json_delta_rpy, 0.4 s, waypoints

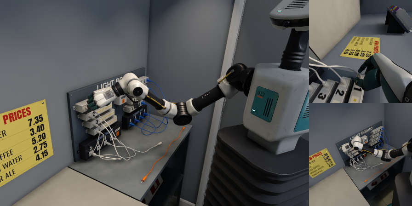R 606 -446 305, 52 -56 -64, 77 64 6, 7, tips 16 31 124, 15 63 125, 7 43 74, -10 40 66, -22 40 59. Base. Camera 702 439 701, -39 -84 -38, -92 40 6

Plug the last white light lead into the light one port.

{"arm": {"position": {"x": 0.2, "y": -2.6, "z": 1.2}, "grip": 0.00, "thumb": {"thumb_x": -1.1, "thumb_y": 7.0, "thumb_z": 0.0}, "index": {"index_x": 0.6, "index_y": -8.2, "index_z": 0.1}, "middle": {"middle_x": -0.1, "middle_y": 0.2, "middle_z": -0.3}, "ring": {"ring_x": 0.0, "ring_y": 0.0, "ring_z": 0.1}, "little": {"little_x": 0.1, "little_y": 0.0, "little_z": 0.1}}}
